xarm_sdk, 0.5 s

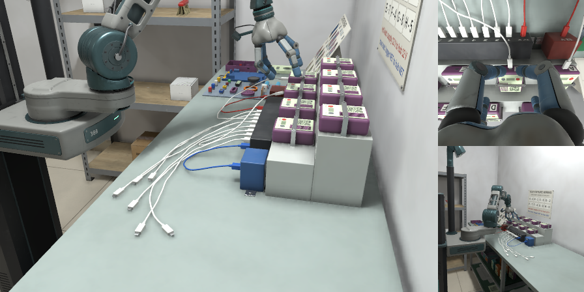R 593 353 973, 29 1 -96, 65 73 21, 90, tips 0 -26 157, 27 0 157, 0 83 157, -88 0 157. Base. Camera 743 -795 1276, -26 86 -44, 96 28 -1
arm.set_servo_cartesian([592.6, 352.6, 973.3, 167.6, 11.9, 135.7])
arm.set_gripper_position(476)
arm.move_thumb(0.0, -25.8, 157.1)
arm.move_index(26.6, 0.0, 157.3)
arm.move_middle(0.0, 83.1, 157.4)
arm.move_ring(-87.5, 0.0, 157.4)
base.move(0.0, 0.0, 0.0)

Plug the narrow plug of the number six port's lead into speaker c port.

arm.set_servo_cartesian([584.8, 352.0, 966.4, 159.3, 19.3, 133.5])
arm.set_gripper_position(477)
arm.move_thumb(0.0, -26.7, 156.7)
arm.move_index(26.6, 0.0, 157.4)
arm.move_middle(0.0, 82.9, 157.0)
arm.move_ring(-87.2, 0.0, 157.0)
